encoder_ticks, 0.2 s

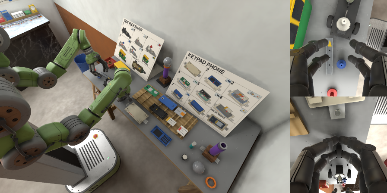R joints -13 -18 53 75 149 133 -32, 445 -38 26, 0 31 -95, -100 -2 -1, 0, tips 18 -6 146, 18 7 146, -18 12 146, -18 -11 147. L joints 17 -24 57 83 143 152 126, 436 195 71, 11 -40 -91, -97 -25 0, 41, tips 18 29 147, 18 -28 147, -18 -28 147, -18 28 146. Torso joints 686. Base. Camera 259 -537 721, 35 47 -81, 79 -61 -1
1904,1843,2647,2905,3747,3558,1687,0,18,-6,146,18,7,146,-18,12,146,-18,-11,147,2236,1771,2701,2994,3679,3779,3480,41,18,29,147,18,-28,147,-18,-28,147,-18,28,146,686,0,0,2048

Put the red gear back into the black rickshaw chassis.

1903,1844,2646,2904,3746,3558,1688,0,18,-4,145,18,3,144,-18,6,144,-18,-5,145,2334,1769,2700,2998,3671,3785,3473,41,18,29,147,18,-28,146,-18,-29,147,-18,28,147,686,0,0,2048
